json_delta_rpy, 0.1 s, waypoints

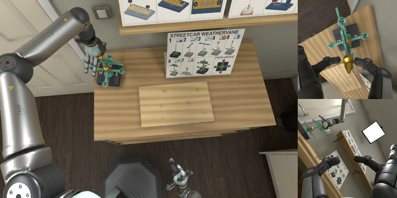R 388 -56 949, 36 69 62, -7 -65 76, 32, tips 0 -26 129, 23 102 129, 0 24 131, -23 103 129. L 531 588 1101, 3 -2 -100, 96 27 2, 31, tips 0 25 129, 23 -103 129, 0 -24 131, -23 -103 129. Base. Camera 335 71 1960, 21 19 -96, 66 -75 -1

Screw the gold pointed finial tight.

{"right": {"position": {"x": 0.0, "y": -0.3, "z": 0.3}, "grip": 0.26, "thumb": {"thumb_x": 0.0, "thumb_y": -0.1, "thumb_z": 0.1}, "index": {"index_x": 0.0, "index_y": 0.3, "index_z": -0.3}, "middle": {"middle_x": 0.0, "middle_y": 0.1, "middle_z": -0.1}, "ring": {"ring_x": 0.0, "ring_y": -1.1, "ring_z": 0.7}}, "left": {"position": {"x": -0.2, "y": -0.1, "z": 0.2}, "rotation": {"roll": 0.2, "pitch": 0.9, "yaw": 37.5}, "thumb": {"thumb_x": 0.0, "thumb_y": -0.3, "thumb_z": 0.1}, "index": {"index_x": 0.0, "index_y": 0.8, "index_z": 0.0}, "middle": {"middle_x": 0.0, "middle_y": 0.1, "middle_z": 0.1}, "ring": {"ring_x": 0.0, "ring_y": 0.4, "ring_z": 0.4}}, "base": {"forward": -0.2, "left": 0.5, "turn_left": -0.1}}
